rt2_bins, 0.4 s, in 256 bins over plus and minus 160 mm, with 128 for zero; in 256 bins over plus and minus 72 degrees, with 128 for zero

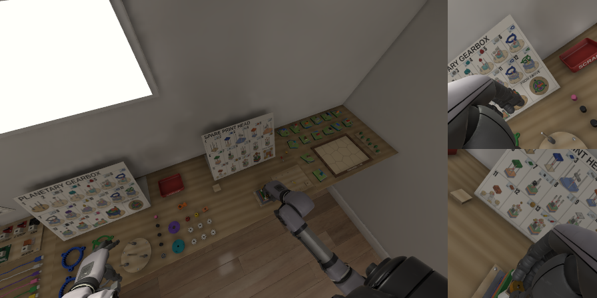R 319 -334 106, 0 1 -100, 100 -3 0, 9, tips 14 35 124, 22 61 125, 5 58 125, -12 42 56, -28 39 51. L 369 319 220, 0 0 -100, -100 0 0, 96, tips 15 12 123, 26 -105 124, 5 -106 125, -16 -106 122, -40 -102 103. Base. Head -28 58. Camera 221 -32 910, 47 -25 -85, -47 -88 0

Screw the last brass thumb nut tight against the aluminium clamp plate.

0 128 129 128 128 128 129 255 129 123 130 129 130 129 128 130 129 128 128 128 128 129 128 128 128 128 128 128 128 0 128 128 128 128 128 128 128 128 128 128 128 128 128 128 128 128 128 128 128 128
